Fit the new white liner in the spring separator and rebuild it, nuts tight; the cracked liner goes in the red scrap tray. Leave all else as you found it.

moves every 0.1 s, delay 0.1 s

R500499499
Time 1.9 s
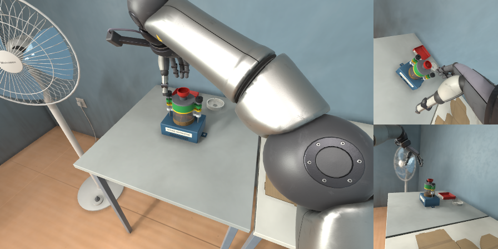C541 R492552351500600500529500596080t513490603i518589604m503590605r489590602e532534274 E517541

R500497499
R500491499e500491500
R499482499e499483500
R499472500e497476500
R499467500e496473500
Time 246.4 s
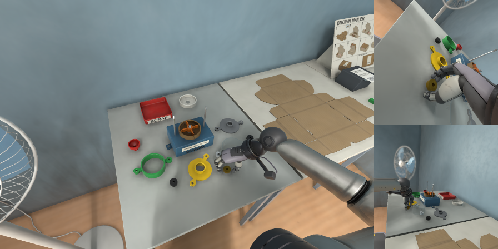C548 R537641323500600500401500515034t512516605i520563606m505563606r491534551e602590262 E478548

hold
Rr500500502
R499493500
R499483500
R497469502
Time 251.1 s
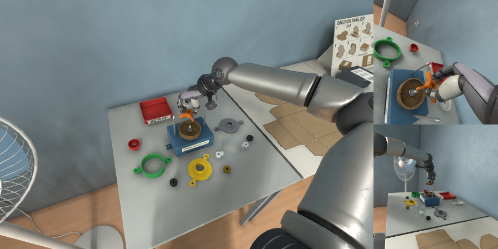C548 R501602357500600500410500545018t513523604i520553606m505554605r492534550e578552298 E478548

R431488496500540500500
R427503496500543500500r500501499e421448507
R428514495501543501500t502517495i499492497m500492497e411458505
R439527496501536501500t502520494i499491497m500491497r500501499
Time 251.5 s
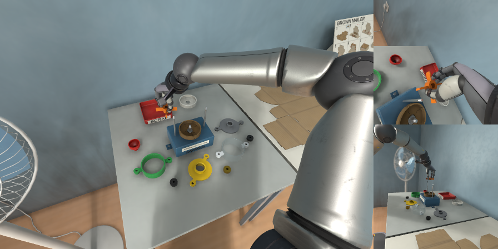C548 R481598356502600499437502577018t512523604i520553606m505554605r492535548e561536301 E478548

R455541497501527501500t502522493i499490497m499490496
R473552498501516501500m499490496
R487559499e464516512
R495562499500503501500t502514496i499493498m499492497e475523514
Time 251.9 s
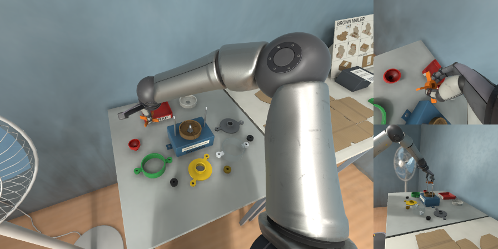C548 R467611355501600500461501592017t512523604i520552606m506555605r492536547e537531303 E478548

R499562499e480528516
R500558498e484528515
R500550498
R500540498
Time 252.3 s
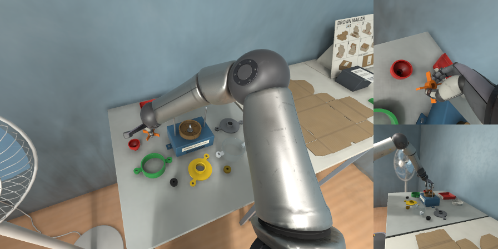C548 R466630355501600500463501593018t512523604i519553606m505554605r492536547e529539307 E478548

R500528499
R500517499
hold
R499503499
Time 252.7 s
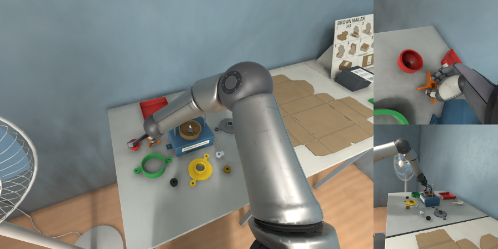C548 R466640355500600500463500593018t512523604i519553606m505554605r492536547e527545310 E478548

hold
Rt501516495
Rt502518494i499491497m500491497
R500501499t502520493m500490496
Rt502521493i499490497
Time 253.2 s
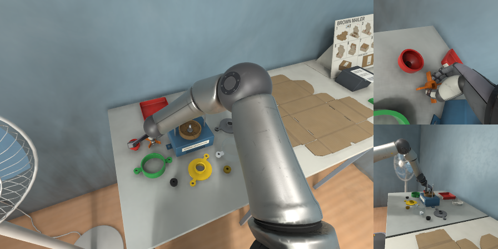C548 R466640355500600500463500593018t512523604i519553606m505554605r492536547e526546311 E478548

Rt501516495i499492497m499493497
Rt500505499i500497499m499498499
Rt500499500i500501500m500501500
Rt500498500i500502500m500502500
Rt500497500i500503500m500503500
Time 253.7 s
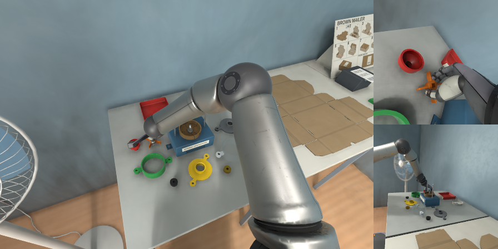C548 R466640355500600500463500593020t512522604i519554606m506555605r492536547e526546311 E478548

Rt500496500i500504500m500504500
Rt500493500i500509500m500507500r500499504
Rt501496500i500507500
Rm499503500r500499504
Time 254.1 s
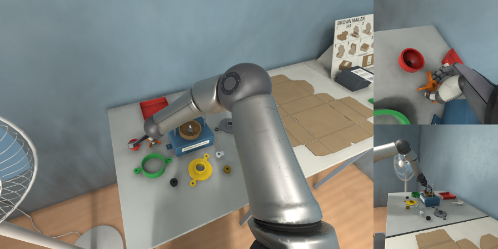C548 R466641355501600500463500593031t512516604i519560606m506561605r492535549e526546311 E478548

Rr500499504
Rr500499504
hold
R499497499
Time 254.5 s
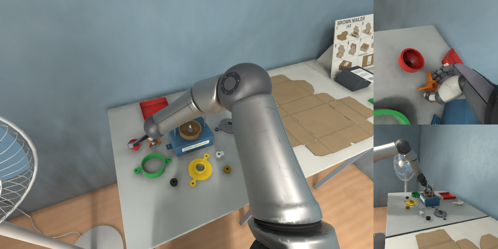C548 R466641355501600500463500593035t513515604i519563606m505563605r492534554e526546311 E478548

R499490499r500500501
R499481499
R500475499
R500475499
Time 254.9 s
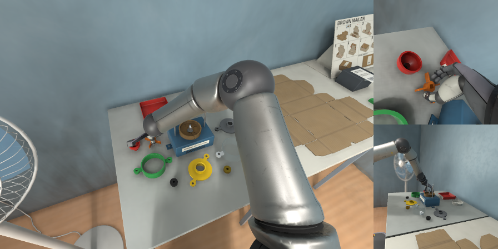C548 R466637355500600500463500593035t513515604i519563606m505563605r492534555e527544310 E478548

R500482499
hold
hold
hold
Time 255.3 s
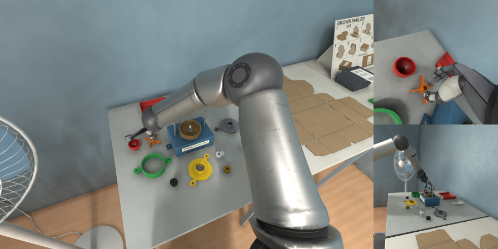C548 R466632355500600500463500593035t513515604i519563606m505563605r492534555e528540308 E478548

hold
Rt500499500i501502500
Rt500488501i501515499m500508500r500500505
Rt499471497i500532493m500525497r499506523
Rt498461490i498537489m499535493r497540541
Rt499465485i497533485m498537487r496569529
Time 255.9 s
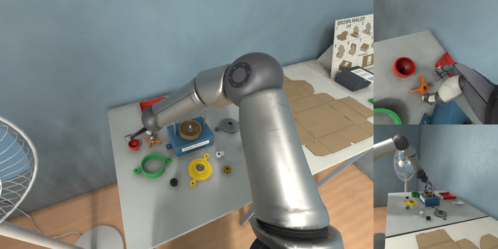C548 R466632355500600500463500593058t513504605i520577605m505572605r492534563e528540308 E478548

Rt500479486i498519489m498523489r497566511
Rt501491491m499514491r502539494
Rt501497496m500506496r502518491
hold
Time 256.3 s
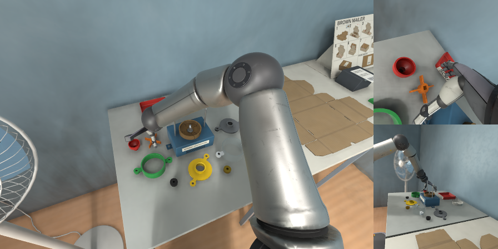C548 R466632355500600500463500593080t512470590i518609590m503607593r488603593e528540308 E478548

R500491499t500506505i500491507m500491507r501493506
R500476499t500512509i500488509m500488509r500489509
R505458500t500511509i500488509m500488509r500489508
R514443500t500508506i500494504m500495504e529473484
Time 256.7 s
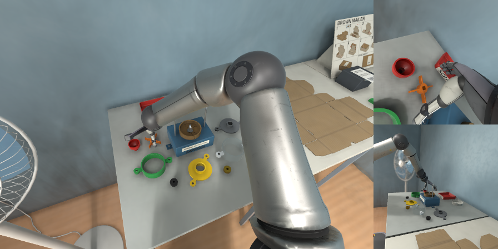C548 R466630355501600500463500593080t512474593i518603595m503603597r490603595e529539307 E478548

R532443500i500496502m500497502e545474482
R553456501t500498499i500497501e559480482
R569474502t500499499i500494503m500496502e567489482
R578490502500501500500t500497498i500500501m500499500e569498482
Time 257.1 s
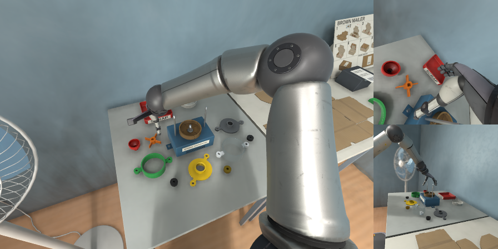C548 R475613356500600500463500593080t512482599i518596600m503597601r489598598e541531302 E478548

R571508502t500503501i500502499e560508486
R555529501t500509504i500497501m500498500
R535541500500500500500t502502501i500501499m500501500
R517541500t500499500
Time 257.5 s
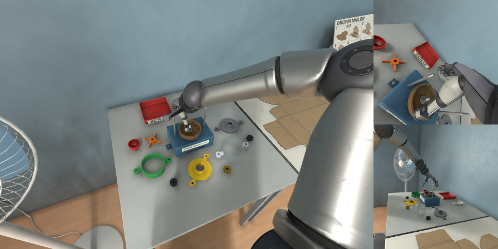C548 R498613357500600500463500593080t512483599i518595601m503596601r489598598e560532298 E478548

R507531499
R502517499
R500507499
hold
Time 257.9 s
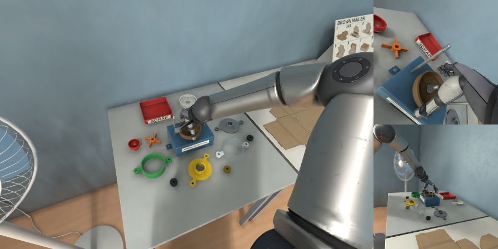C548 R502625357500600500463500593080t512482600i518596600m503596602r489598598e562537301 E478548

hold
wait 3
Rt500505503i500496503m500495503r500495503
hold
Rt500507503i500494503m500495503r500495503
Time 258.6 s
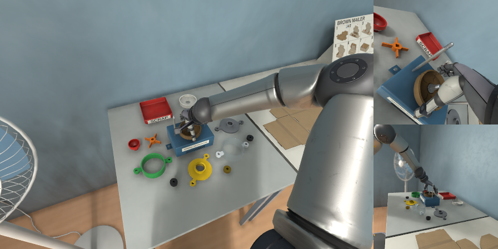C548 R502625357500600500463500593080t512484601i518595601m503594603r490595599e562537301 E478548

Rt500508503i500492503m500494502r500495502
Rm500494501r500495502
Rm500495500r500495501
Rt500499500i500497501m500495500r500494500
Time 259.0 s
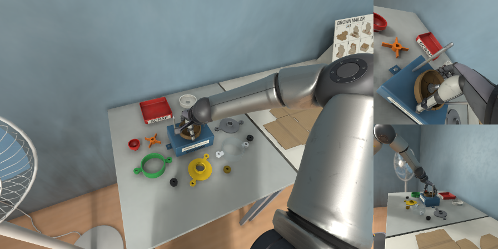C548 R502625357500600500463500593080t512490603i518587605m503587605r490589602e562537301 E478548

Ri500493501m500501500
Rm500501500r500495500
Rt500506501i500499500m500499500r500495500
Rt501516504i500497501m500495500
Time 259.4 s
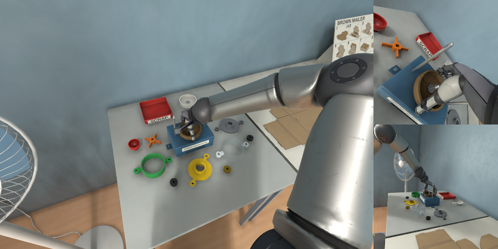C548 R502625357500600500463500593080t512488603i518583605m503587605r490583602e562537301 E478548

Rt501524504i500492502m500493500
R500493499t500524504i499487503m500493501r500496501
R500483499t500525503i499485501m500490500r500495501
R499471500t499524503
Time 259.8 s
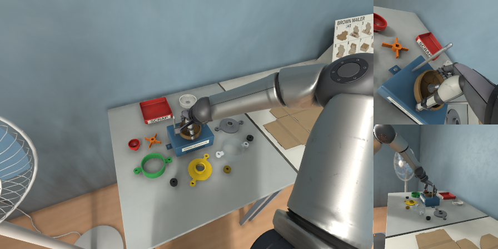C548 R502624357500600500463500593080t513492604i518584606m503586605r489583602e562537301 E478548

R499462499
R499452499e508482481
R500440499e512483478
R506434504500502500500e516487478
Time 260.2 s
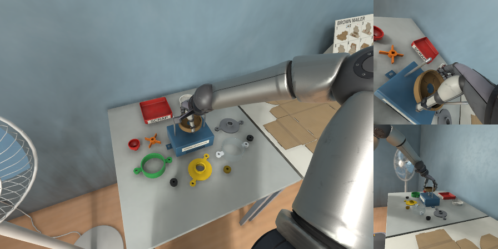C548 R502612357500600500463500593079t513492604i517582605m503585605r489582602e563532296 E478548

R517433513500506500500e517491480
R531448525500512500500e515498488
R546470537500518500500e511504496
R556490546500522500500t498525503m501492500r501496500e506509504
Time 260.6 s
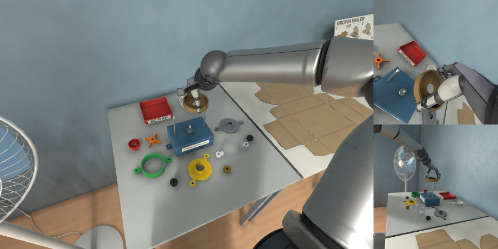C548 R509593362500600500471500596079t513491604i517582605m503585605r489582602e568528290 E478548

R561502550500524500500e501511510
R557506547500522499500e498512512
R547506538500518499500
R533504526500513499500
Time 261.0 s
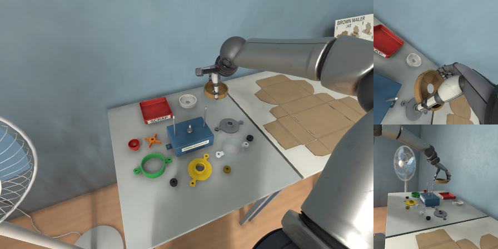C548 R527593377500600500495500600079t512492604i518582605m503585605r489582602e569531292 E478548

R518502514
R508500506
hold
hold
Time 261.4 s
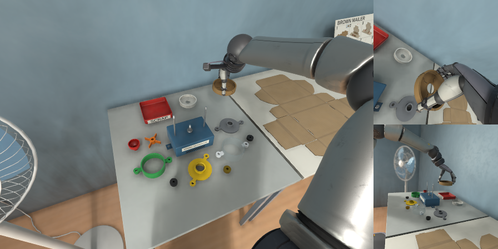C548 R534594382500600500504500600079t512492604i518582605m503585605r489582602e568533294 E478548

hold
B500500501
B500499508
B499497522
B498495539
